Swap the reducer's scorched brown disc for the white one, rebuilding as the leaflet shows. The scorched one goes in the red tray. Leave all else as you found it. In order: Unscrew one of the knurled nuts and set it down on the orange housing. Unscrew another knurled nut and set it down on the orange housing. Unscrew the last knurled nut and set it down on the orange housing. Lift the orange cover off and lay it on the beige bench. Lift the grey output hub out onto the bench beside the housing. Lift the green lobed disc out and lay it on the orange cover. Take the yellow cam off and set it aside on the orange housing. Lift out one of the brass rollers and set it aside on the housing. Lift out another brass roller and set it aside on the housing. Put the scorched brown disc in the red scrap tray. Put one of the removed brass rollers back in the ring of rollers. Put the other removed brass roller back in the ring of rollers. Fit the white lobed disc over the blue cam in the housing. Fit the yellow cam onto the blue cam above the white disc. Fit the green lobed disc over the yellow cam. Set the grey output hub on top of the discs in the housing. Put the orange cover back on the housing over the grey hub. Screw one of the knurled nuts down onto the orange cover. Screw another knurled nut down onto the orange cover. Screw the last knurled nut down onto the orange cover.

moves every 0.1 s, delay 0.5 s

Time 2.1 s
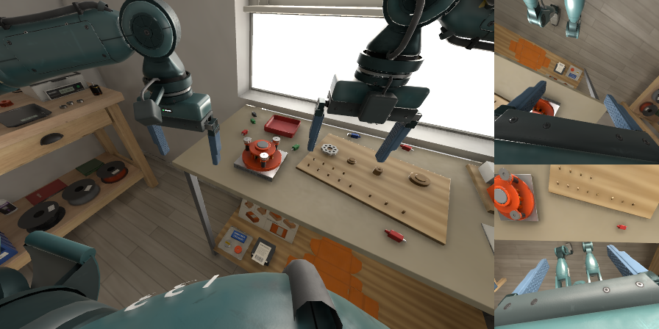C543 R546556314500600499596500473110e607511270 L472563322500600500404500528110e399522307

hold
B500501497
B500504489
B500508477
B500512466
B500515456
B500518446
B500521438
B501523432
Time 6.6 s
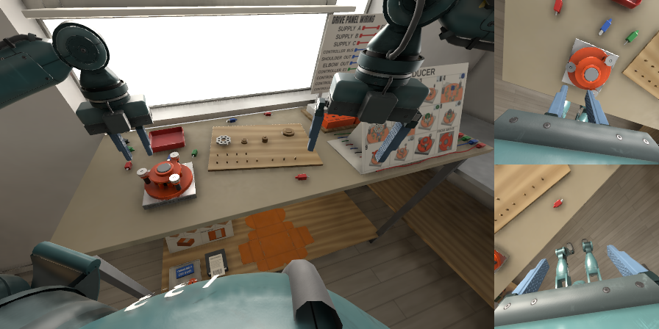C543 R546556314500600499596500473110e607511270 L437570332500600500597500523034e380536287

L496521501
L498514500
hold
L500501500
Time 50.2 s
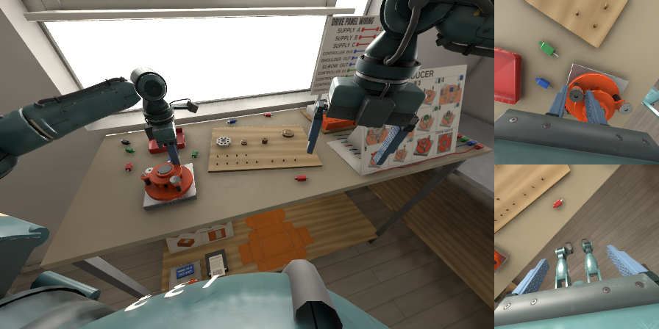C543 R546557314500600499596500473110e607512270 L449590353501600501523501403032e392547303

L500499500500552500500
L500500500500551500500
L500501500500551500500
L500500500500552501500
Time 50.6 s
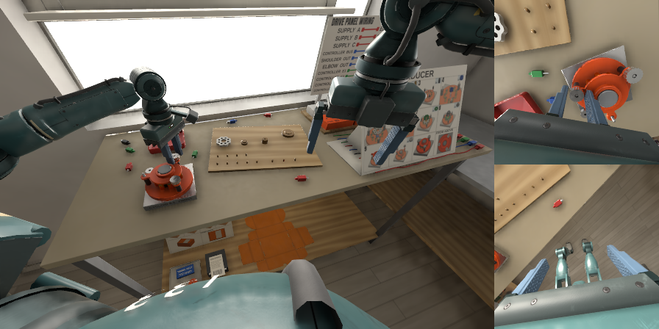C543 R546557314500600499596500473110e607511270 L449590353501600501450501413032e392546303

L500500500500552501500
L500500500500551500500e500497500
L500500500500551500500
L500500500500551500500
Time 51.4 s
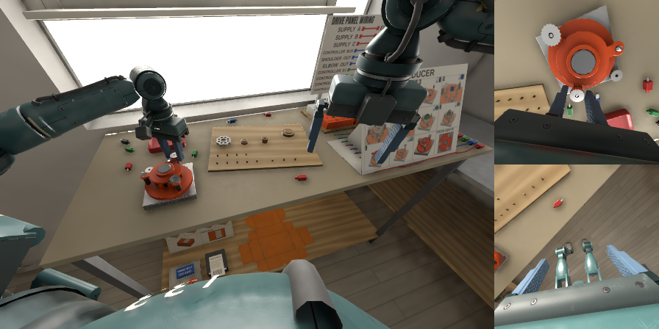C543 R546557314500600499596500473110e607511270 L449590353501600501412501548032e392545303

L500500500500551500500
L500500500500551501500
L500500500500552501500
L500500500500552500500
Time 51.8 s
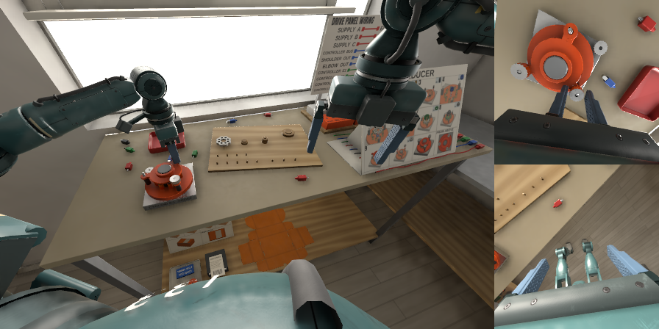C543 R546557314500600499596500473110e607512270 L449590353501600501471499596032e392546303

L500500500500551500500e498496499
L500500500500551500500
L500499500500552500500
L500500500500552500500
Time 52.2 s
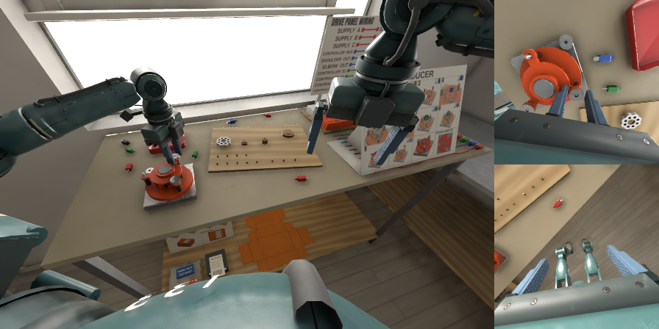C543 R546557314500600499596500473110e607512270 L449590353501600501547499588032e392546303

L500501500500551500500
L500500500500548500488
L500500500501531500500
L500500500501512500500
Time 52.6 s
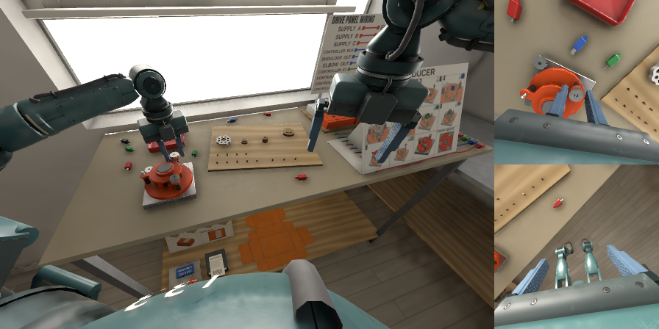C543 R546556314500600499596500473110e607511270 L449589353501600501595499530032e392544303

hold
hold
L500500500500500500494
hold
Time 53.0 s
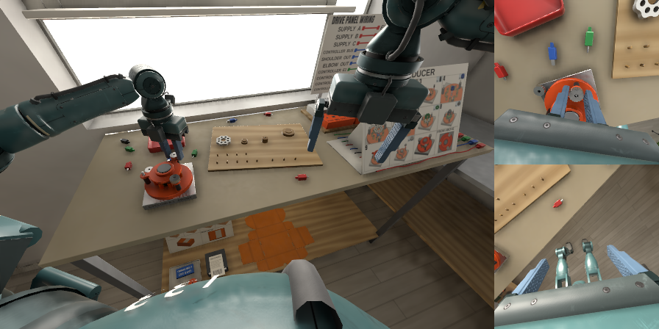C543 R546556314500600499596500473110e607511270 L449589353501600501594499467025e392545303

hold
L501500500500478500500
L501500500500457500500e501497501
L501500500500449500500
L500500500500448500500
L500500500500448499500
L501500500500448499500
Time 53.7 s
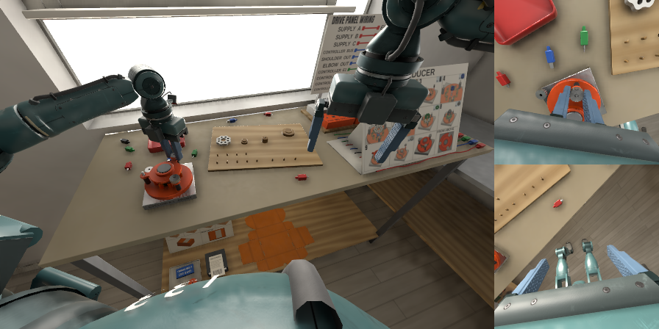C543 R546556314500600499596500473110e607511270 L449589353501600501595499468024e392545303

L501500500500448499500
L501500500500449499500e501498501
L501500500500449499500
L501500500500448499500
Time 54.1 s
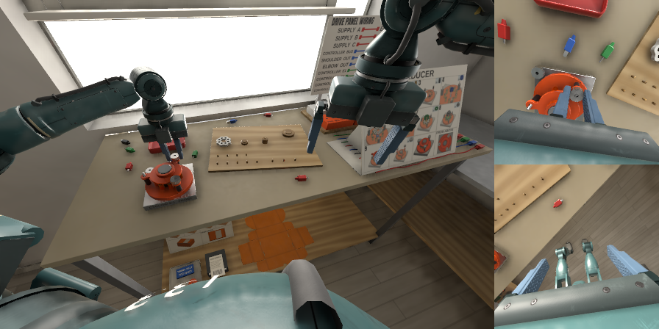C543 R546557314500600499596500473110e607512270 L449590353500600501590499543024e392546303

L501500500500448499500
L501500500500448499500
L501500500500448500500e499497500
L501500500500448500500
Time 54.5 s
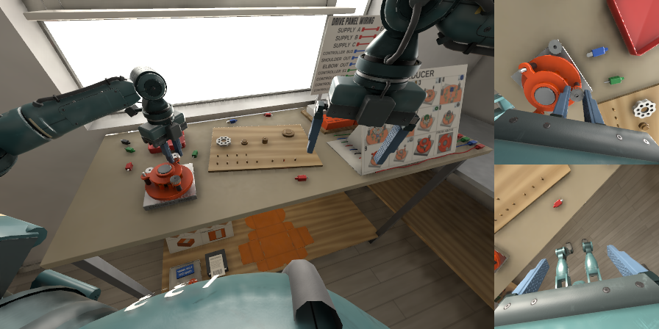C543 R546557314500600499596500473110e607512270 L449590353500600501535499594024e392546303

L501500500500448499500
L501500500500448499500
L501500500500448499500
L501500500500448499500
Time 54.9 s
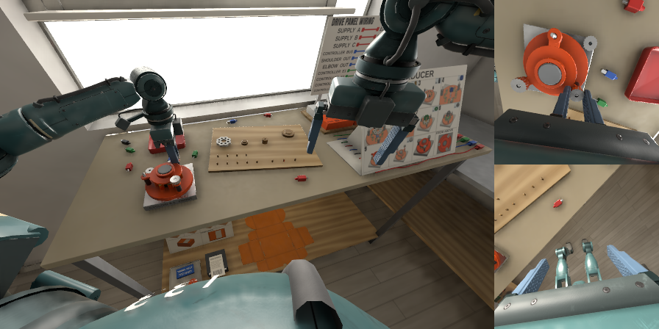C543 R546557314500600499596500473110e607512270 L449590353501600501459499591024e392546303

L501500500500449499500
L501500500500448499500e500497500
L501500500500448499500
L501500500500448499500
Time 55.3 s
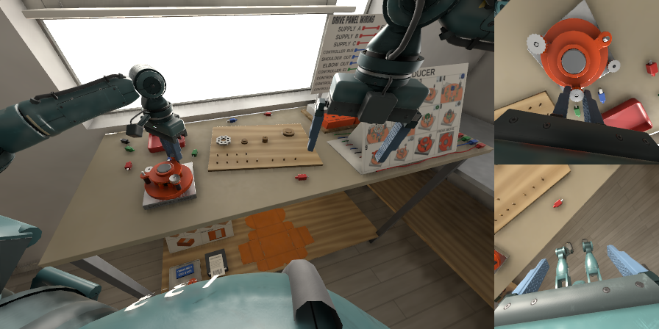C543 R546556314500600499596500473110e607511270 L449589353501600501406500535024e392545303

L500500500500448500500
L500500500500448500500
L500500500500448500500
L500500500500448499500e499498499
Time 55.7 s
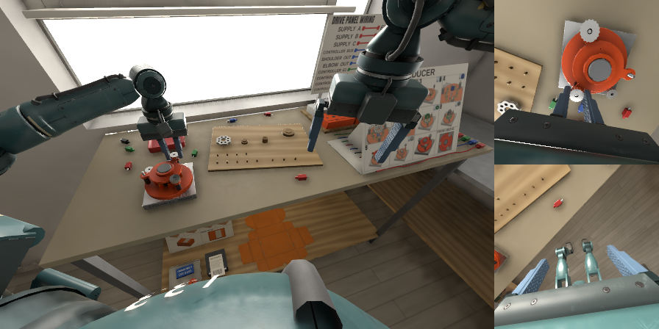C543 R546556314500600499596500473110e607511270 L449590353501600501409501459024e392545303

L500500500501448499500
L500500500500452500510
L500500500500471500508
L500500500500494500500
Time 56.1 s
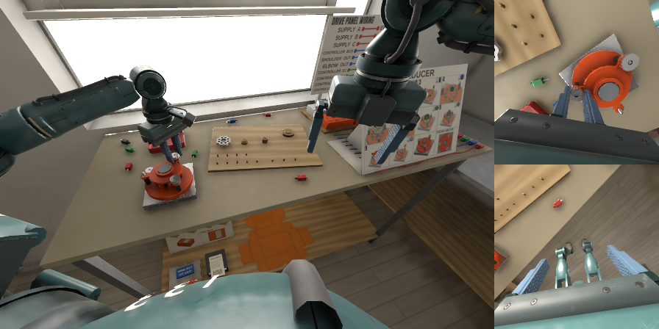C543 R546557314500600499596500473110e607511270 L449590353501600500464501407024e392546303

L500500500500521500500
L500500500500541500500
L500500500500550501500
L500500500500552501500e499496500
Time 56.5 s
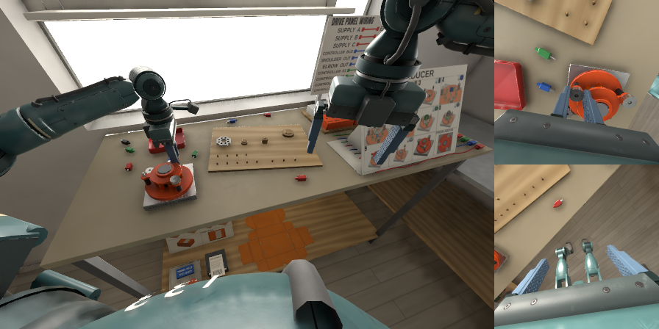C543 R546557314500600499596500473110e607512270 L449590353501600501534500406029e392546303

L500500500500552500500
L500499500500551500500
L500500500500551500500
L500500500500552500500
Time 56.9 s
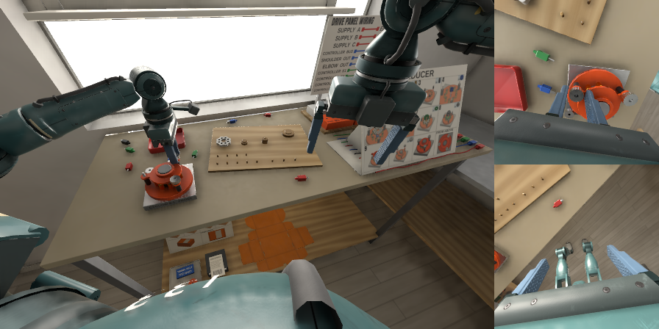C543 R546557314500600499596500473110e607512270 L449590353501600501496501400032e392547303

L500500500500551500500
L500500500500551501500
L500500500500552501500e500497500
L500500500500551500500
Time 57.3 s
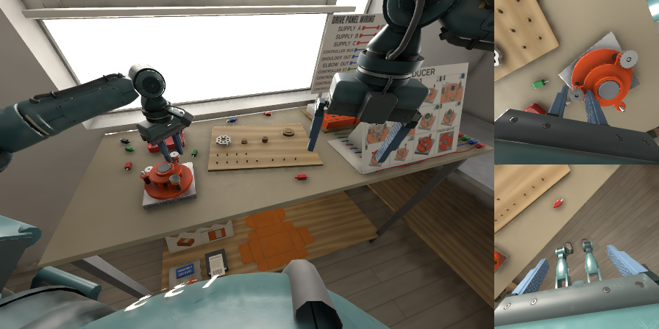C543 R546556314500600499596500473110e607511270 L449589353501600501427501431032e392545303

L500500500500551500500
L500501500500552501500
L500500501500552501500
L500500500500551500500
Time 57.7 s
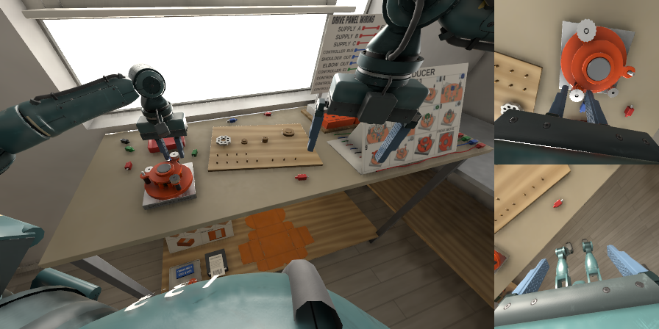C543 R546556314500600499596500473110e607511270 L449589353501600501400501502032e392545303

L500500500500551500500
L500500500500552500500e500498500
L500500500500552501500
L500500500500551501500
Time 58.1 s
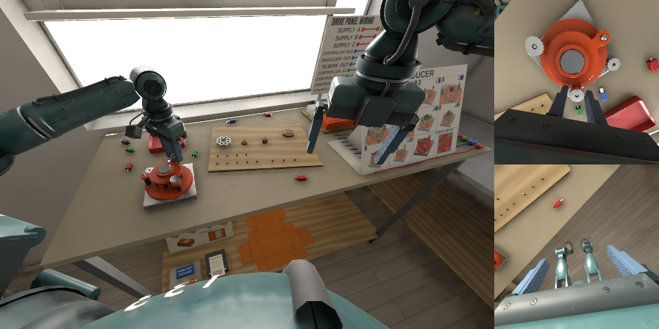C543 R546557314500600499596500473110e607512270 L449590353501600501430500572032e392546303

L500500500500551500500
L500500500500551500500
L500500500500551500500e498496499
L500500500500552500500
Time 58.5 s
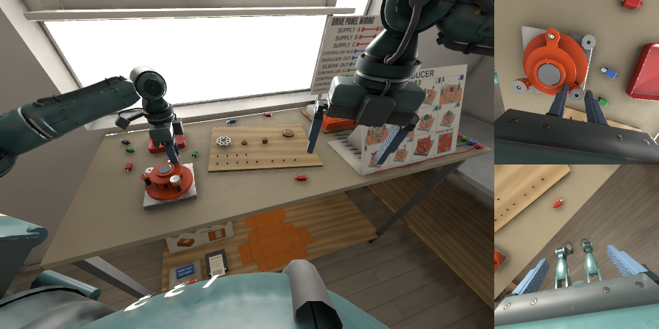C543 R546557314500600499596500473110e607512270 L449590353501600501500499600032e392546303

L500499500500552500500
L500500499500551501500
L500501500500551501500
L500500500500548500488
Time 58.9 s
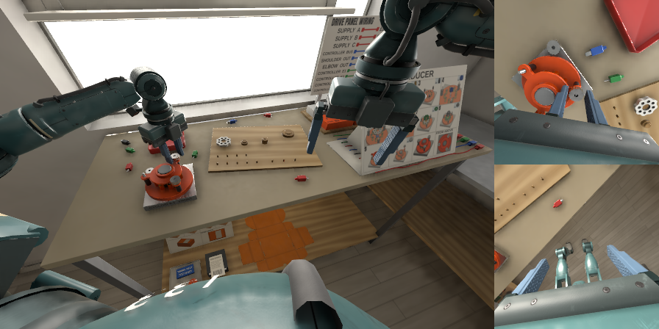C543 R546557314500600499596500473110e607512270 L449590353501600501570499572032e392545303

L500500500500531500500
L500500500500513500500
hold
hold
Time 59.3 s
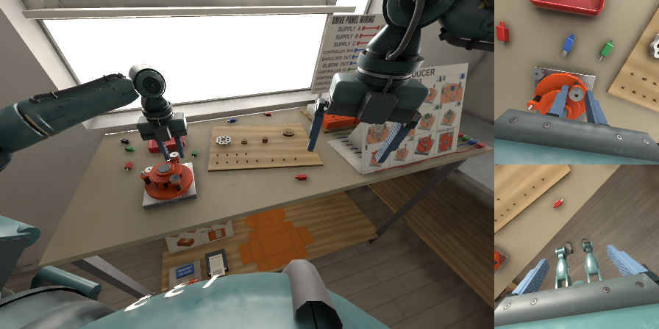C543 R546556314500600499596500473110e607511270 L449589353501600501600499502032e392545303

L501500500500500500494
hold
hold
L501500500500478500500
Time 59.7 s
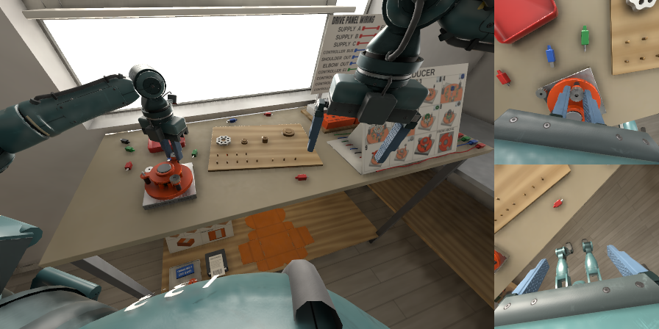C543 R546556314500600499596500473110e607511270 L449589353501600501593500464025e392545303

L501500500500456499500e499497499
L501500500500448499500
L501500500500448500500
L501500500500448500500
L500500500500448499500
L500500500500448499500
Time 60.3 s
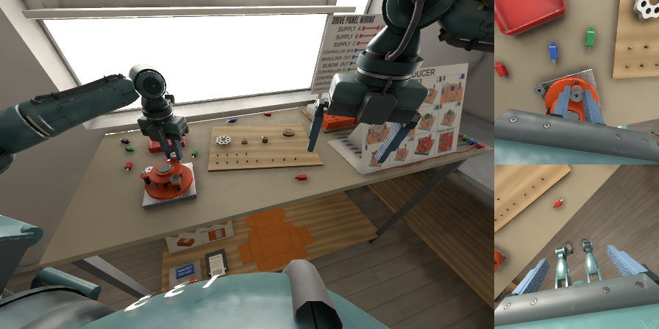C543 R546556314500600499596500473110e607511270 L449590353501600501600499495024e392545303

L500500500500448500500e500499500
L500500500500448500500
L500500500500448500500
L500500500500448500500
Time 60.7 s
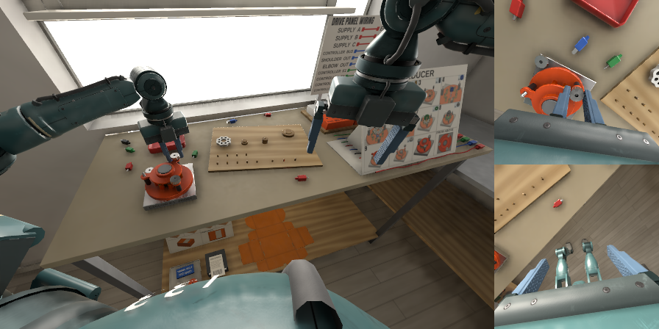C543 R546557314500600499596500473110e607512270 L449590353501600501574499567024e392546303

L500500500500448500500e499497500
L500500500501449500500
L500500500501448500500
L500500500500448499500
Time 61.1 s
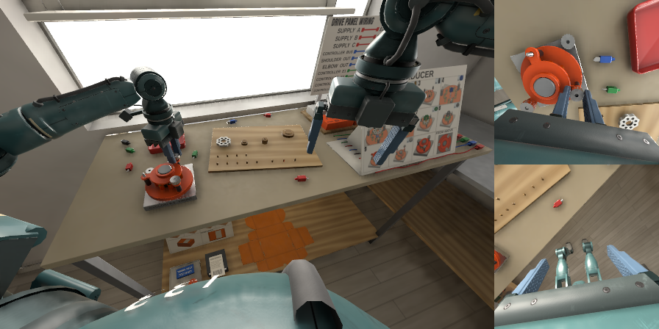C543 R546557314500600499596500473110e607512270 L449590353501600501506499600024e392546303

L500500500500448499500
L500500500500448500500
L500500500500448500500
L501500500500448499500e499497499
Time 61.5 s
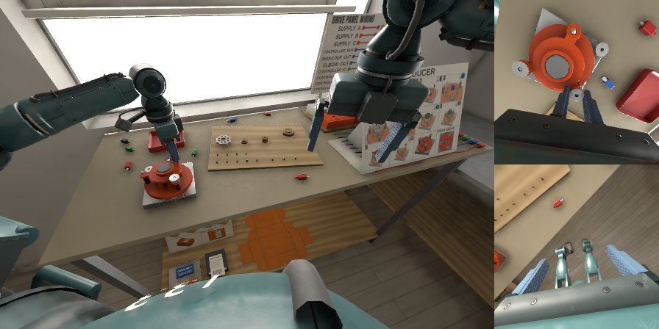C543 R546556314500600499596500473110e607511270 L449589353500600501434500575024e392544303

L501500500500449499500
L501500500500448499500
L501500500500448499500
L501500500500448499500
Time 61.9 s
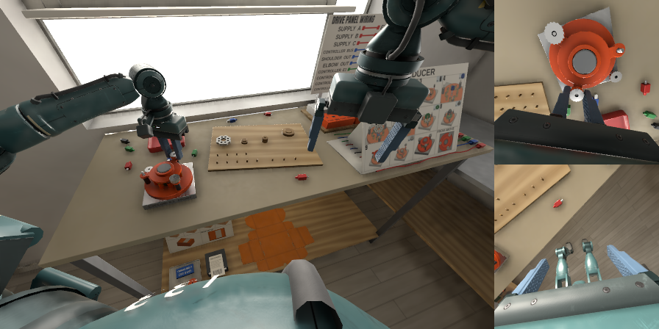C543 R546556314500600499596500473110e607511270 L449589353501600501400500506024e392545303

L501500500501448499500
L501500500501448499500
L501500500500448499500e499499499
L501500500500448499500
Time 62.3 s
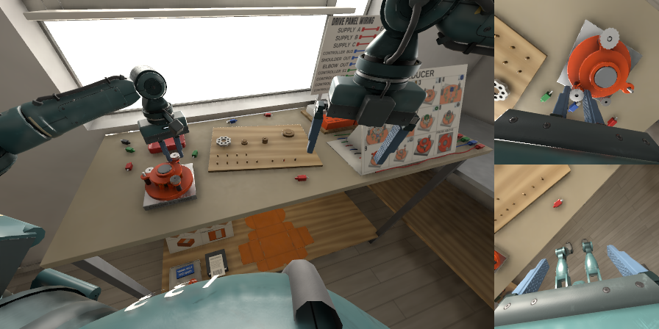C543 R546557314500600499596500473110e607512270 L449590353501600500424501435024e392546303

L501500500500452500510
L501500500500471500507
L501500500500495500500
L500500500500521500500
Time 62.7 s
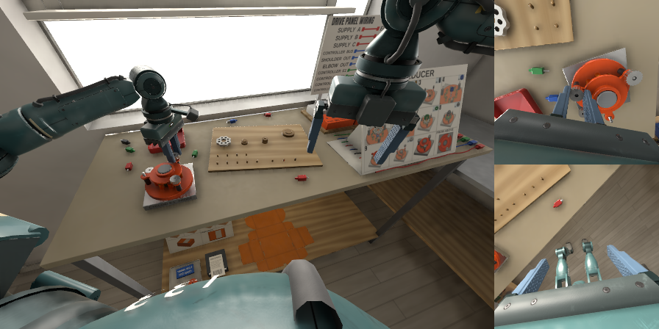C543 R546557314500600499596500473110e607512270 L449590353501600501493501400024e392546303

L499500500500541500500e499498499
L499500500500550500500
L500500500500552500500
L500500500500551500500
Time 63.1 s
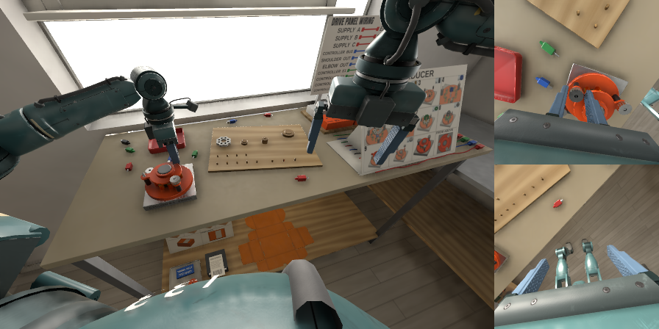C543 R546557314500600499596500473110e607512270 L449590353501600501535500406031e392547303

L500500500500551500500
L500500500500552500500e499496500
L500500500500552500500
L500499500500551501500
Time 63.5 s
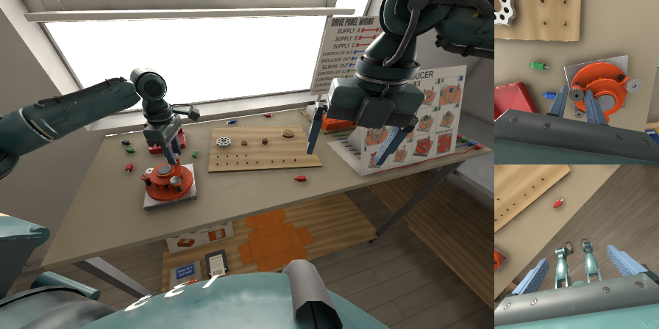C543 R546557314500600499596500473110e607512270 L449591353501600501467501406031e392547303

L500500500500551501500
L500500500500552500500
L500500500500552500500
L500500500500551500500
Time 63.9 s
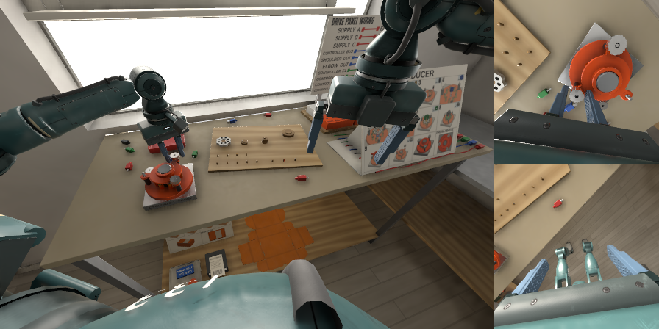C543 R546556314500600499596500473110e607511270 L449589353501600501410501455031e392545303

L500500500500551501500e500498500
L500500500500551501500
L500500500500551500500
L500500500500552500500
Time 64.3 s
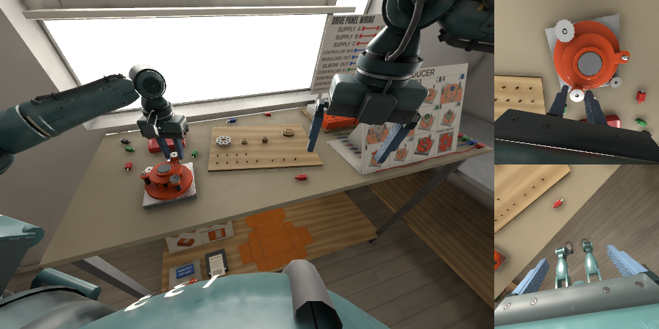C543 R546556314500600499596500473110e607511270 L449589353501600501405501531031e392545303

L500500501500552500500
L500500500500551501500e500498500
L500500500500551501500
L500500500500552500500
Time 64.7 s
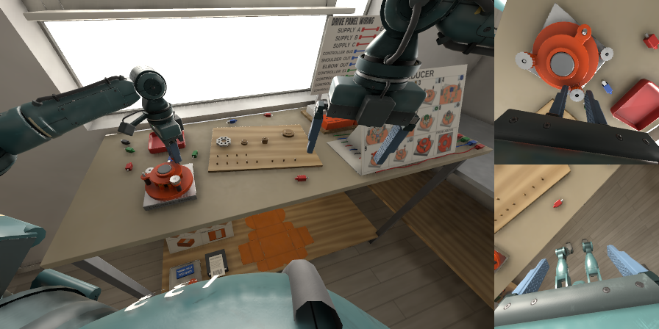C543 R546557314500600499596500473110e607512270 L449590353501600501453500588031e392546303

L500501500500551500500
L500500500500551500500
L500500500500551500500e499496500
L500500500500552500500
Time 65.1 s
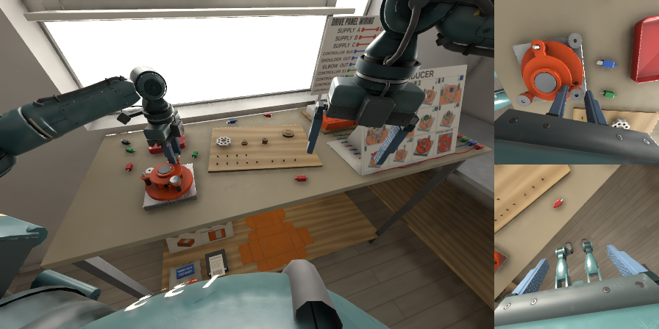C543 R546557314500600499596500473110e607512270 L449590353501600501529499596031e392546303

L500499500501551500500
L500500500500551500500
L500500500500548501488
L500500500500531501500
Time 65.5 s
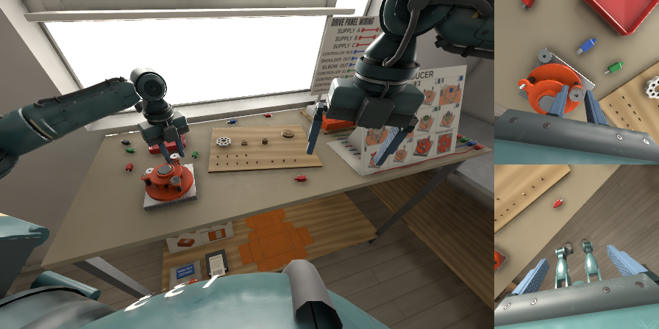C543 R546557314500600499596500473110e607512270 L449590353501600501588499548031e392545303

L500500500500513500500
hold
hold
L501500500500478500494
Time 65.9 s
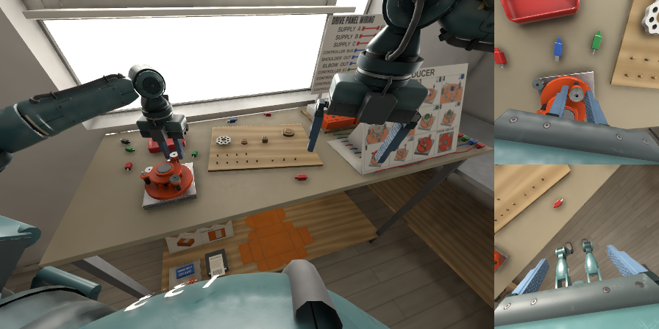C543 R546556314500600499596500473110e607511270 L449589353501600501597499475026e392545303

L501500500500456500500
L501500500500449499500e499498499
L500500500500448499500
L500500500500448500500
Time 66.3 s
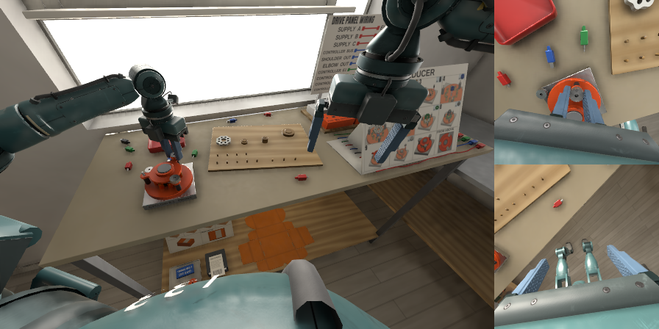C543 R546556314500600499596500473110e607511270 L449589353501600501593500464024e392545303

L501500500500448500500
L501500500500448499500
L501500500500448499500e500499500
L500500500500448500500
